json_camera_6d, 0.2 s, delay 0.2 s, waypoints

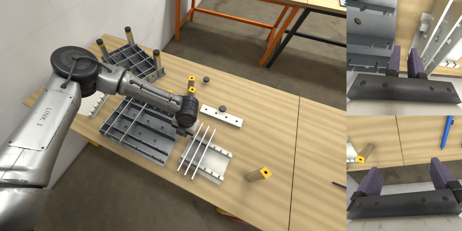R 539 150 369, 0 50 87, 92 34 -19, 94. L 46 68 648, 0 50 87, 88 41 -23, 18. Base. Head 23 60. Camera 705, 0 -50 -87
{"right": {"position": [0.539, 0.150, 0.369], "rotation": [0.389, -0.799, 0.458, 0.921, 0.337, -0.195], "gripper": 0.094}, "left": {"position": [0.046, 0.068, 0.648], "rotation": [0.471, -0.765, 0.440, 0.882, 0.408, -0.235], "gripper": 0.018}, "base": [0.000, 0.000, 0.000], "head": [0.401, 1.051]}

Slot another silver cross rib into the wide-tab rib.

{"right": {"position": [0.539, 0.151, 0.369], "rotation": [0.389, -0.800, 0.457, 0.921, 0.337, -0.194], "gripper": 0.094}, "left": {"position": [0.135, 0.108, 0.626], "rotation": [0.438, -0.782, 0.444, 0.899, 0.380, -0.216], "gripper": 0.018}, "base": [0.000, 0.001, 0.000], "head": [0.393, 1.051]}
